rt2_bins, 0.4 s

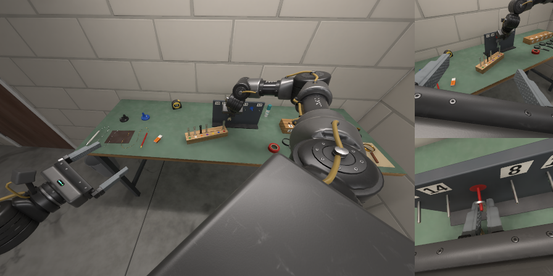R 548 -614 111, 45 -45 -78, -71 -71 0, 11. L 470 17 304, 29 -95 -12, -92 -25 -29, 110. Camera 110 -52 642, 51 -44 -74, -65 -76 0

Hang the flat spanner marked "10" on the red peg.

0 130 125 128 128 128 128 255 128 128 128 128 128 128 0
